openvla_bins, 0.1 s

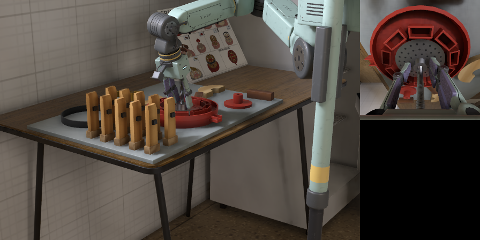R 4 -58 1787, 20 82 54, -80 -18 57, 44. Camera 554, -1 -95 -30

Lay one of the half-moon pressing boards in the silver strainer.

128 120 126 128 128 128 93
